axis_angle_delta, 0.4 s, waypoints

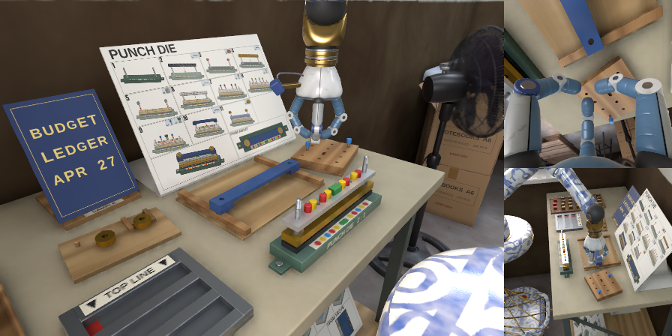R 518 -218 882, -1 2 -100, 59 -81 -2, 21, tips 0 -19 132, 16 9 132, -16 9 133. Base. Camera 158 301 1126, 65 -61 -44, -69 -72 -2

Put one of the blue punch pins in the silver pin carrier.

position: 5.8 -5.9 -2.9; rotation: -0.05 -0.04 1.00 15.0; gripper: 2.1; thumb: 0.0 0.0 -0.1; index: 0.0 0.0 0.0; middle: 0.0 0.0 0.0
base: 0.0 0.0 0.0
